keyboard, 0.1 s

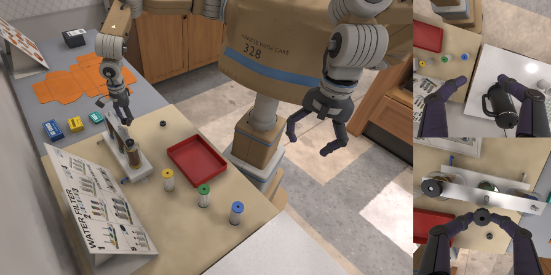R -294 696 747, 0 100 0, -72 0 70, 25, tips 0 -21 145, 0 20 146. L 248 425 394, 0 100 0, 83 0 -56, 54, tips 0 35 146, 0 -35 147. Base. Camera 888, 3 72 69, 100 -4 0

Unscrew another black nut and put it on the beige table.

R> d18 f13 w11 e3 x15
